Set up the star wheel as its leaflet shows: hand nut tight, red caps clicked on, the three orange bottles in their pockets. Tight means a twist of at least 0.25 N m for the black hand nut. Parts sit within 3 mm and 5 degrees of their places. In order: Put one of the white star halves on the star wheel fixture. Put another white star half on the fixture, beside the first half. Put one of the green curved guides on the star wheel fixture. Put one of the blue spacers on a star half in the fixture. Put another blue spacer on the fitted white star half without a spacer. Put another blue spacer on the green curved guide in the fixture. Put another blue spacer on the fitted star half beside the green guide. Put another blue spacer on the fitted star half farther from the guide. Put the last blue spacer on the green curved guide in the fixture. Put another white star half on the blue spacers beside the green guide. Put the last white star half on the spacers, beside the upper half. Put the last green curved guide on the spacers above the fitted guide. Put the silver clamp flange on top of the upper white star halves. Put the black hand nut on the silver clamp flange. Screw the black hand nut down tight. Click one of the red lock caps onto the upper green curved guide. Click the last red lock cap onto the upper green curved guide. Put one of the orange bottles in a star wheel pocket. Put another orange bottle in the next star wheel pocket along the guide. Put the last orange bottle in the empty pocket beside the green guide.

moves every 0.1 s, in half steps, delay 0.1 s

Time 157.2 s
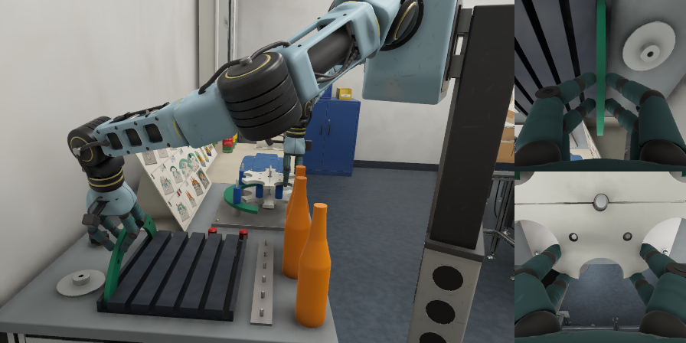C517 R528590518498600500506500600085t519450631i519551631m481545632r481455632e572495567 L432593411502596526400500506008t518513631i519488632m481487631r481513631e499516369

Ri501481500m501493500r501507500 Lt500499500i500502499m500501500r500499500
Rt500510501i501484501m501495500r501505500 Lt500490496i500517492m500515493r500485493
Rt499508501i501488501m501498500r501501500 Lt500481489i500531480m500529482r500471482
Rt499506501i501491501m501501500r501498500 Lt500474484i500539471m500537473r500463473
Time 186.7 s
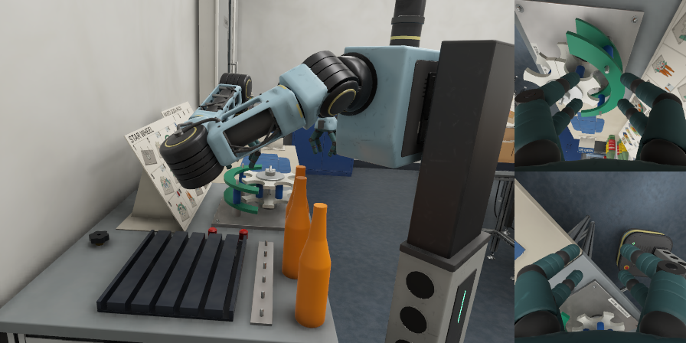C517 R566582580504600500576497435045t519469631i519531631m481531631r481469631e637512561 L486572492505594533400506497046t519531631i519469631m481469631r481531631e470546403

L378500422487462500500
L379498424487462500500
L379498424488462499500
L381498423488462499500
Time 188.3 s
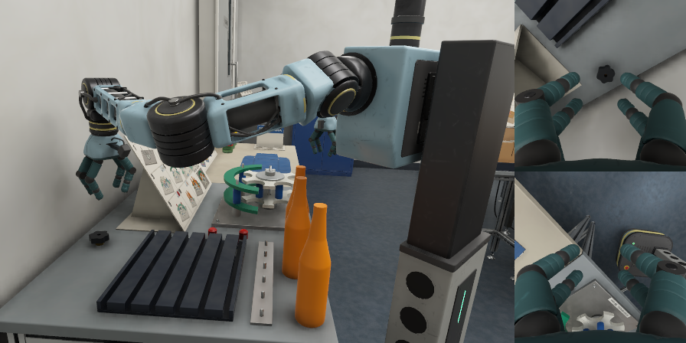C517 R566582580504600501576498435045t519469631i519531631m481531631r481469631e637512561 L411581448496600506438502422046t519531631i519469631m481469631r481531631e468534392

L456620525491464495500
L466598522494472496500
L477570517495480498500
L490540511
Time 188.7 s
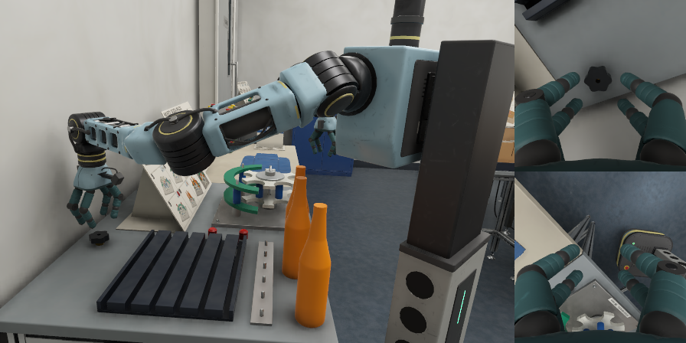C517 R566582580504600501576497435045t519469631i519531631m481531631r481469631e637512561 L403601451500600501455501411046t519531631i519469631m481469631r481531631e467541408

hold
hold
hold
hold
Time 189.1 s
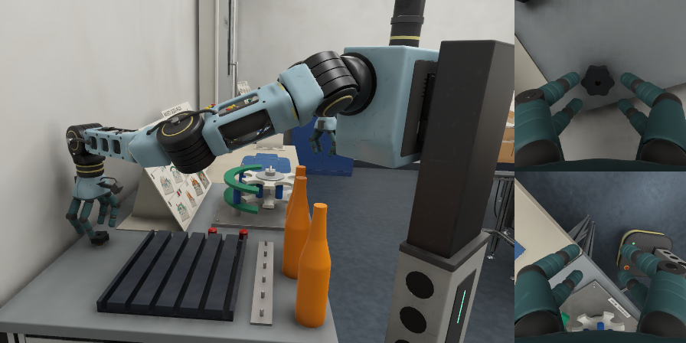C517 R566582580504600501576497435045t519469631i519531631m481531631r481469631e637512561 L401606452500600500459500409046t519531631i519469631m481469631r481531631e467542413

hold
L503498501
L503498503
L504498505
hold
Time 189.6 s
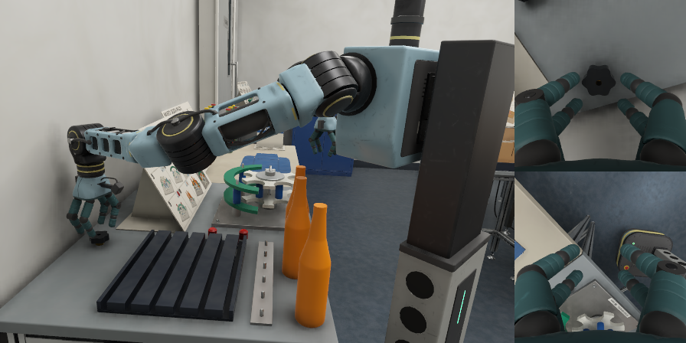C517 R566582580504600500576497435045t519469631i519531631m481531631r481469631e637512561 L401606453500600500459500409046t519531631i519469631m481469631r481531631e467542413

hold
hold
L504506498
L505516497
L505530497
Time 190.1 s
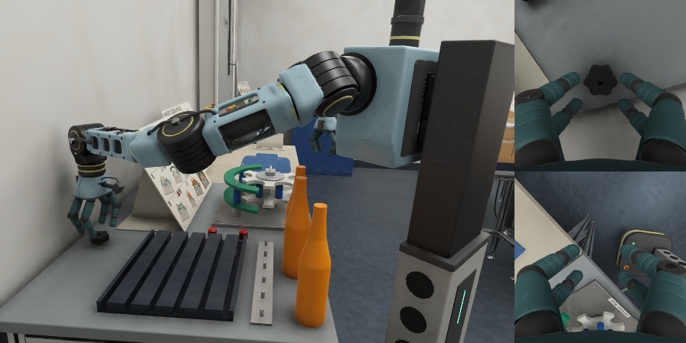C517 R566582580504600500576497435045t519469631i519531631m481531631r481469631e637512561 L401606453500600500459500409046t519531631i519469631m481469631r481531631e467542414

L505536497t500494500i500506500m500506500r500494500
L505534497t500488500i500512500m500512500r500488500
L504526498t500488500i500512500m500512500r500488500
Lt500489500i500512500m500512500r500488500
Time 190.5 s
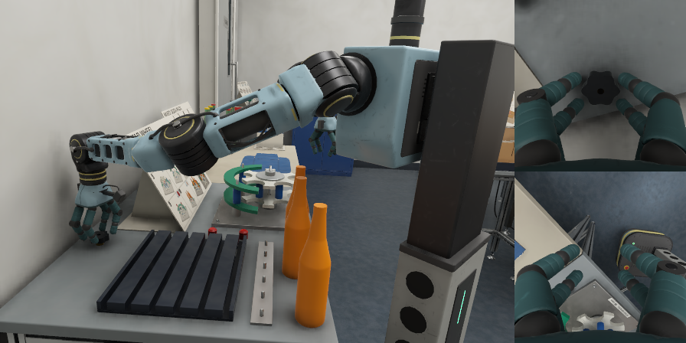C517 R566582580504600501576497435045t519469631i519531631m481531631r481469631e637512561 L402612453500600500459500409037t519526631i519473631m481473631r481527631e468544415

L502506499t500496499i500506499m500506499r500494499
Lt500487494i500520492m500519492r500481492
Lt500478489i500533482m500533482r500467482
Lt500474486i500538477m500537477r500462477
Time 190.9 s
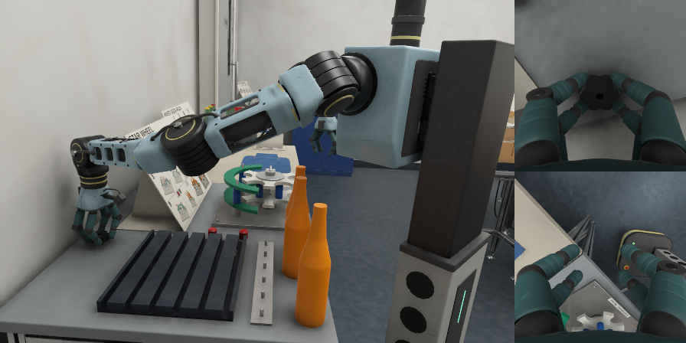C517 R566582580504600501576498435045t519469631i519531631m481531631r481469631e637512561 L402613453500600500459500409023t519519631i519480631m481480631r481520631e468544416

Lt500475488
Lm500536479r500464478
Lt499476488
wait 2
L508490498500498500500
L519480498500496500500
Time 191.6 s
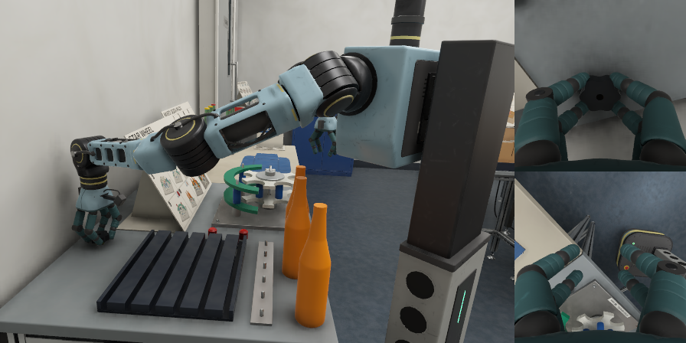C517 R566582580504600500576497435045t519469631i519531631m481531631r481469631e637512561 L402613453500600500459500409021t519518630i519481631m481481630r481519630e468544416

L544468495500490500500
L574458494502484499500
L605456493502476499500
L626458492502472499500
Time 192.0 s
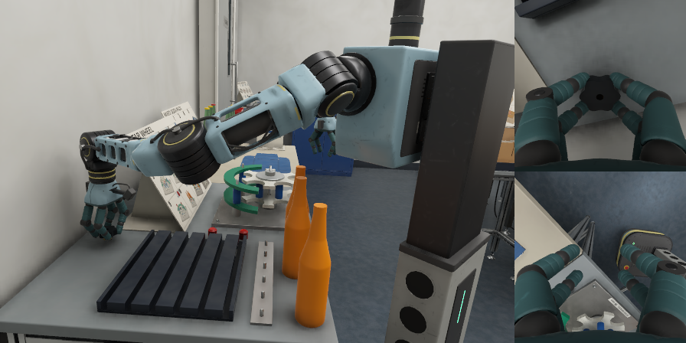C517 R566582580504600500576497435045t519469631i519531631m481531631r481469631e637512561 L409609453499600500465500406021t519518630i519481631m481481630r481519630e469545407

L640460493499470498500
L644462493499470498500e517460408
R502500499 L646462492500470496500e514450421
L645464495500468496500e511444433
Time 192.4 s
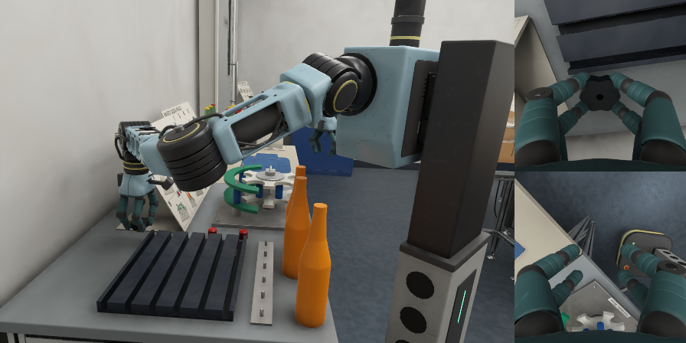C517 R566582580504600500576497435045t519469631i519531631m481531631r481469631e637512561 L431602452497600500481499402021t519518630i519481631m481481630r481519630e473542390

L643462504500468496500
L637462516500468496500
L633460535500468496500
L628460549500468496500
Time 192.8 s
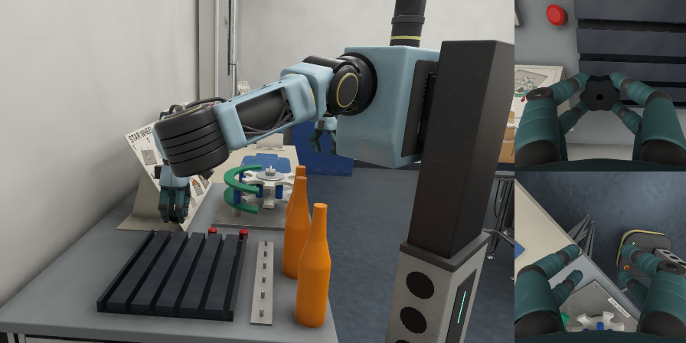C517 R566582580504600500576497435045t519469631i519531631m481531631r481469631e637512561 L453596454498600500499500400021t519518630i519481631m481481630r481519630e474534380

L623458562501468497500
L621456567501468497500t499477489
L620456570502468499500e493566585
L619456573502468499500e484546600
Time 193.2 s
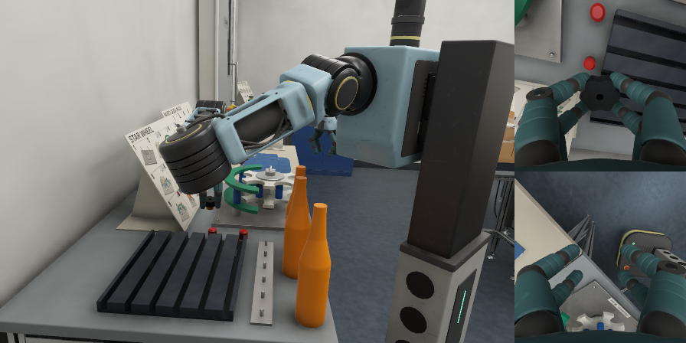C517 R566582580504600501576497435045t519469631i519531631m481531631r481469631e637512561 L473590464499600500517500401021t519518630i519481631m481481630r481519630e475542386

L609458579500468500500e477526616
L598458589499468498500e475512633
L585460604499468498500e478498647
L574462613501470497500e482480652
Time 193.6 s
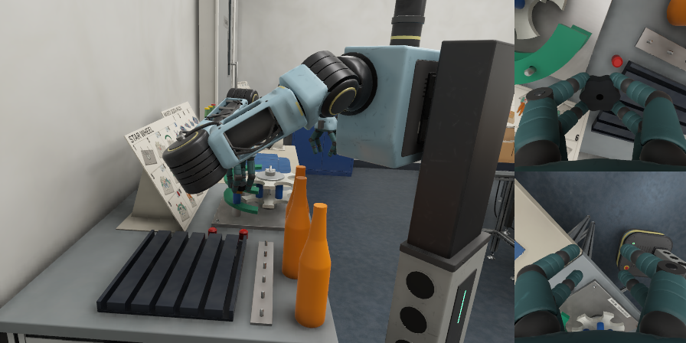C517 R566582580504600501576497435045t519469631i519531631m481531631r481469631e637512561 L490583477499600499535500406021t519518630i519481631m481481630r481519630e472549404

L567462621502470499500e489464653
L565462622502468499500e496448649
L563462623502468499500e504432642
L562462621502468499500e516426634
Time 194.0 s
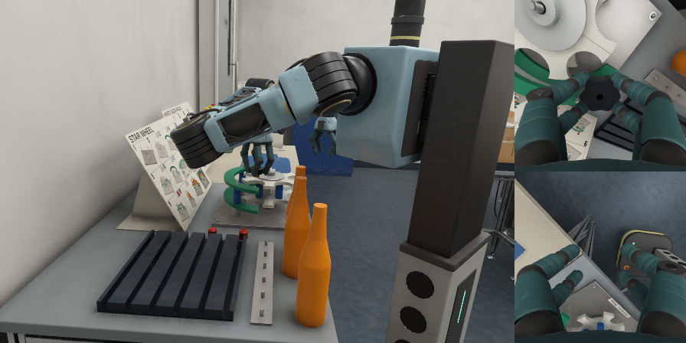C517 R566582580504600501576497435045t519469631i519531631m481531631r481469631e637512561 L501577497499600499551499414021t519518630i519481631m481481630r481519630e469545429

L558468612502472499500e524424619
L550478598503474501500e530438598
L535490570503482501500
L519500542504488500500
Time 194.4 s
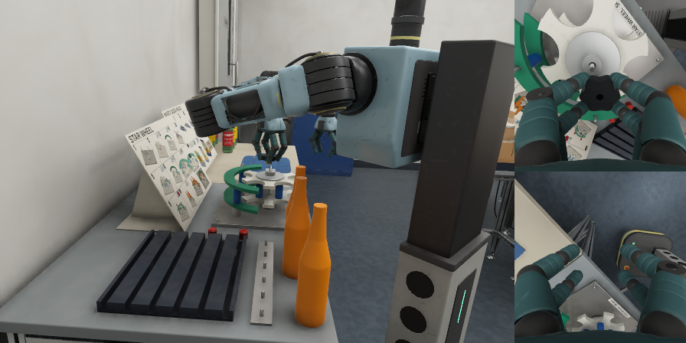C517 R566582580504600500576497435045t519469631i519531631m481531631r481469631e637512561 L510573516498600498564499423021t519518630i519481631m481481630r481519630e472533450

hold
L503502505
hold
hold
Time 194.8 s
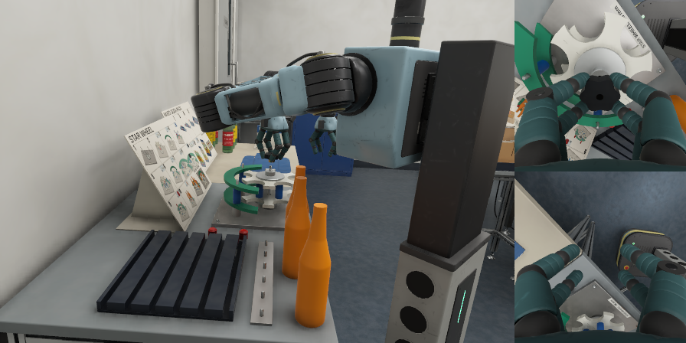C517 R566582580504600500576497435045t519469631i519531631m481531631r481469631e637512561 L512573519498600499567501425021t519518630i519481631m481481630r481519630e475531454

L501500497i501537477m501536478r501464478
hold
L498500496
hold
L497502497
L498504496
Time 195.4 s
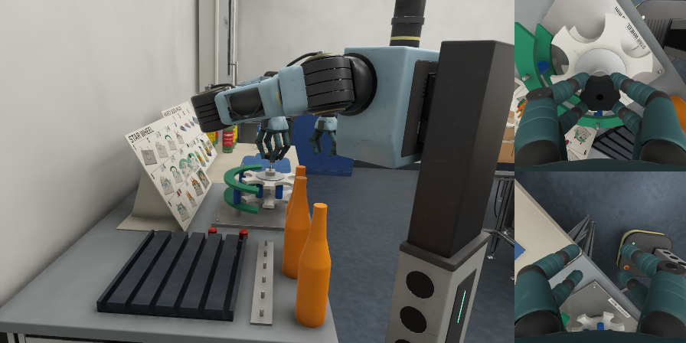C517 R566582580504600500576497435045t519469631i519531631m481531631r481469631e637513561 L512574519499600500567501425021t519518630i519481631m481481630r481519630e475531454

L498510496
L500518496
L500526496t499477490i501537477m501536478r501464478
L501528497i501537477m501536478r501464478
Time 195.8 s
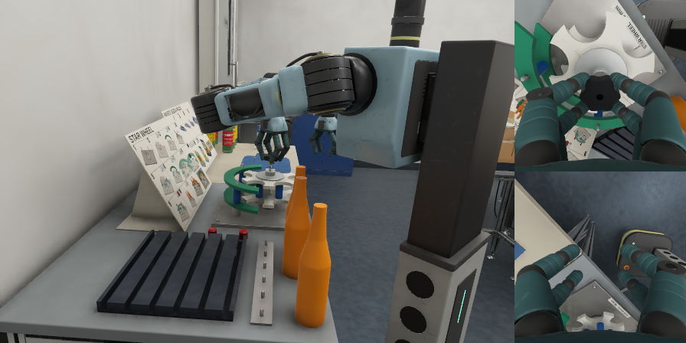C517 R566582580504600500576497435045t519469631i519531631m481531631r481469631e637513561 L512575519499600500567501425021t519518630i519481631m481481630r481519630e475532454

L501522497i501537477m501536478r501464478
L499522498i501537477m501536478r501464478
Lt499476488i500537478m500536479r500464479
hold
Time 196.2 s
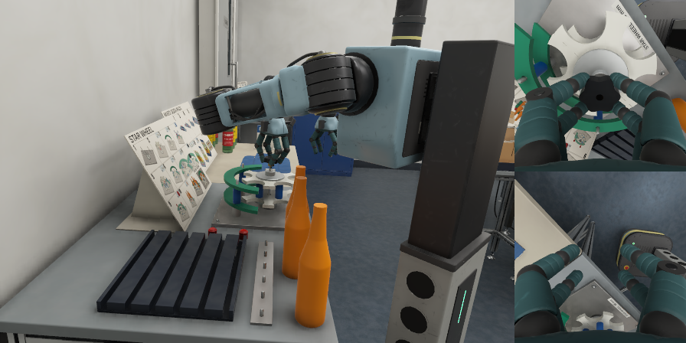C517 R566582580504600501576498435045t519469631i519531631m481531631r481469631e637512561 L512577519498600500567501425021t519518630i519481630m481481630r481518630e475533454

hold
L498514496
L498506496
L498500496
L499494498
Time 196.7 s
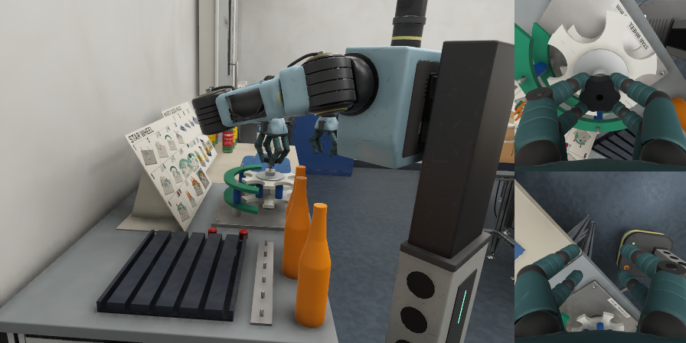C517 R566582580504600500576497435045t519469631i519531631m481531631r481469631e637513561 L512577519498600500567501425021t519518630i519481630m481481630r481518630e475533454

hold
hold
L502496495
hold
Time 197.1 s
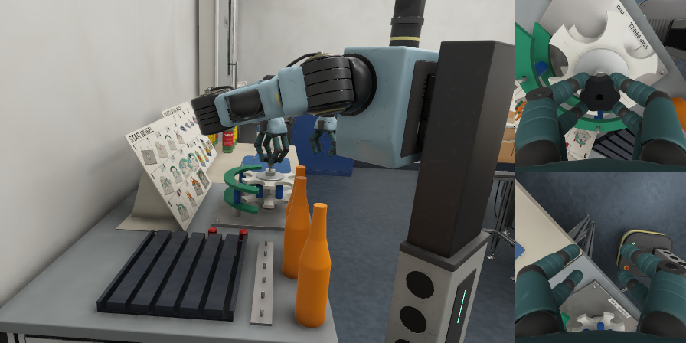C517 R566582580504600500576497435045t519469631i519531631m481531631r481469631e637513561 L511576520499600500567501425021t519518630i519481630m481481630r481519630e475533454

hold
hold
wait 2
L497500495
hold
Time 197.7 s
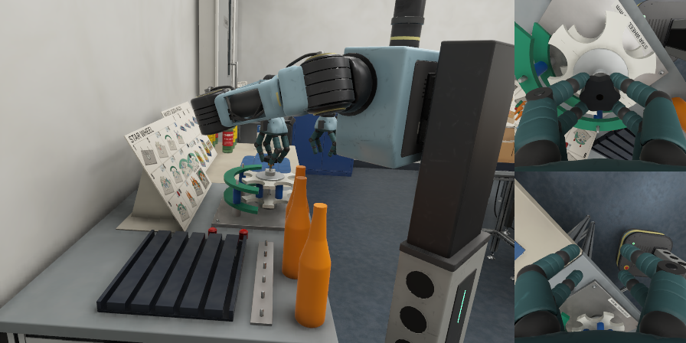C517 R566582580504600500576497435045t519469631i519531631m481531631r481469631e637512561 L512576519499600500567501425021t519518630i519481630m481481630r481519630e475533454

hold
hold
L500502496
L500506496
L500510496
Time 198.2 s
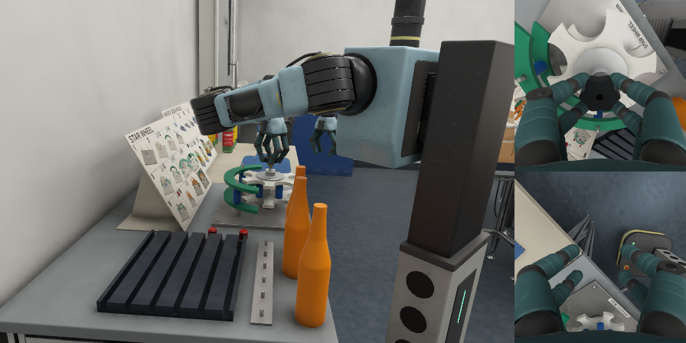C517 R566582580504600500576497435045t519469631i519531631m481531631r481469631e637512561 L511576519499600500567501425021t519518630i519481630m481481630r481519630e474533453

L501512497
L499512498
L499514498
hold
